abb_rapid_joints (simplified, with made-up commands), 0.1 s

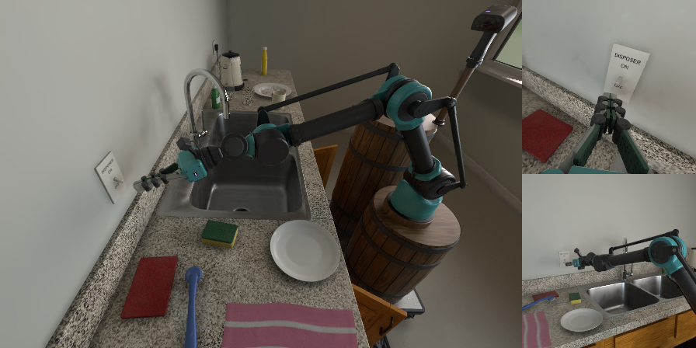R joints 77 41 106 35 17 143, 484 -1020 1104, 39 -89 -25, -92 -40 0, 0. Camera 920 -727 1519, -77 2 -64, -1 100 4
MoveAbsJ [76.9,40.8,105.9,35.4,17.4,143.3], v10, fine, tool0;
g_MoveTo 0.0;

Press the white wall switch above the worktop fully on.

MoveAbsJ [77.3,43.7,104.0,36.7,17.4,142.1], v200, fine, tool0;
g_MoveTo 0.9;
